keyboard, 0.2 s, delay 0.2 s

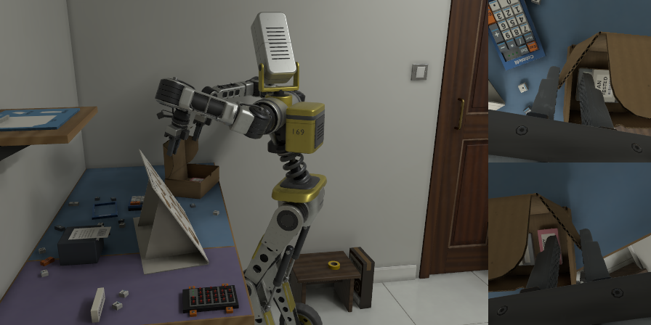R -224 486 2008, -33 94 6, 16 0 99, 24. L -296 487 1765, -31 94 14, 41 0 91, 23. Base. Camera 685, 0 29 96, 100 1 0

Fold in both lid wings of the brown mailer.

R> d7 r11 w9 k9 e2 l2 z16 L> d1 r10 s11 i6 q2 l7 z17
